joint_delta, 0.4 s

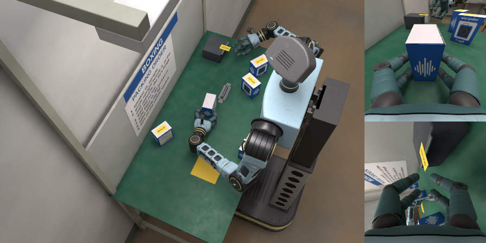R joints -20 37 27 71 118 -73 78, 398 -443 88, 68 65 -34, -25 -23 -94, 19, tips 19 -18 131, 19 17 131, -19 17 130, -19 -18 131. L joints 1 11 -25 81 91 -58 -6, 399 -42 54, 13 -96 -26, -99 -13 0, 48, tips 19 32 131, 19 -32 131, -19 -32 131, -19 32 131. Torso joints 770. Base. Camera 11 802 1690, 26 -40 -88, -90 -42 -8

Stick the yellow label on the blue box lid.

R576503451442480510494504t500499500i500503501m500502501r500499501 L500500500500500500500485t500494500i500511498m500510498r500490498 B500500500
